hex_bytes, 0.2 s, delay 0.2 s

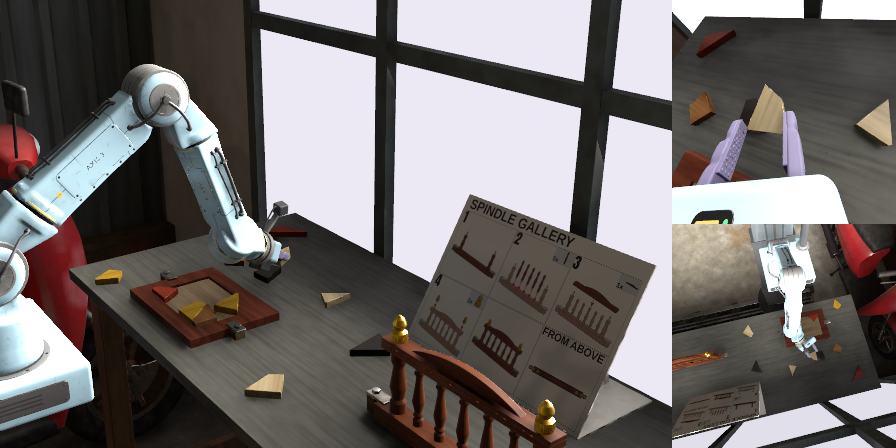R -120 760 1765, 43 51 75, 87 -1 -49, 44. Base. Camera 842, 0 36 93, 100 1 0

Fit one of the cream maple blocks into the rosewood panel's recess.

76A6B4711B017E46217B5800800800
